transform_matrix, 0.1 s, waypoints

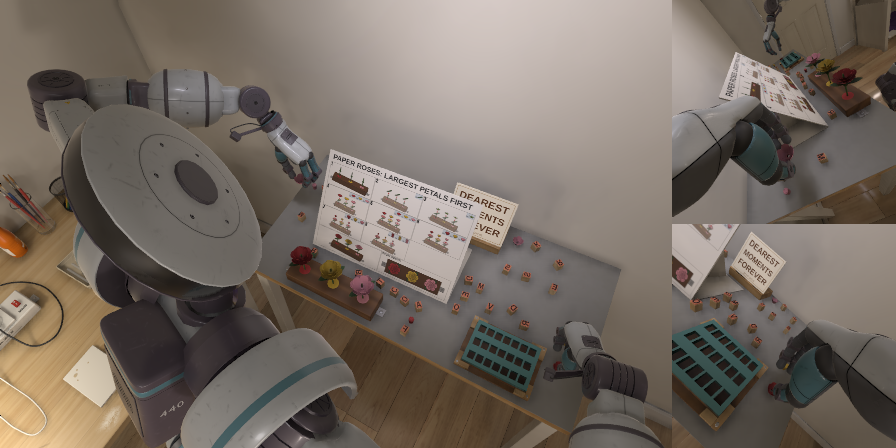R 628 -390 85, 2 1 -100, 83 56 2, 27, tips 22 34 153, 34 81 154, 9 82 154. L 478 411 150, 2 -2 -100, -35 94 -3, 31, tips 22 -31 153, 34 -83 155, 9 -83 155. Base. Camera 53 -397 1200, 31 48 -82, 77 -63 -8
right matrix: -0.563 0.826 0.020 0.628 0.827 0.563 0.013 -0.390 -0.001 0.024 -1.000 0.085; gripper: 0.027; thumb: 0.022 0.034 0.153; index: 0.034 0.081 0.154; middle: 0.009 0.082 0.154
left matrix: -0.937 -0.350 0.017 0.478 -0.350 0.936 -0.025 0.411 -0.008 -0.029 -1.000 0.150; gripper: 0.031; thumb: 0.022 -0.031 0.153; index: 0.034 -0.083 0.155; middle: 0.009 -0.083 0.155
base: 0.000 0.000 0.000

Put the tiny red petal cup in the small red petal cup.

right matrix: -0.589 0.807 0.029 0.633 0.808 0.589 0.017 -0.401 -0.003 0.033 -0.999 0.057; gripper: 0.026; index: 0.034 0.082 0.154; middle: 0.009 0.083 0.154
left matrix: -0.992 -0.129 0.005 0.419 -0.129 0.991 -0.029 0.358 -0.001 -0.030 -1.000 0.157; thumb: 0.022 -0.032 0.153; middle: 0.009 -0.083 0.154
